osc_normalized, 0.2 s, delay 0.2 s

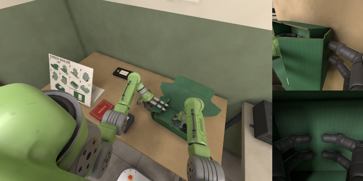R 549 -49 -2, 0 0 -100, 10 99 0, 17, tips 18 -18 128, 18 15 128, -18 15 128, -18 -15 128. L 529 143 74, -7 -68 -73, 7 72 -69, 112, tips 18 25 143, 18 -103 128, -18 -103 129, -18 30 147. Base. Camera 99 40 781, 55 33 -77, 51 -86 0

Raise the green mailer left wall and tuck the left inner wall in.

[0.000, 0.000, 0.000, 0.000, 0.000, 0.000, 0.63, 0.000, 0.000, 0.000, 0.000, 0.006, 0.003, 0.000, 0.007, 0.002, 0.000, -0.007, 0.002, -0.007, 0.001, -0.002, 0.005, 0.001, -0.001, -0.76, 0.000, 0.000, 0.000, 0.000, 0.000, 0.000, 0.000, 0.000, 0.000, 0.000, 0.000, 0.000, 0.000, 0.000, 0.000]
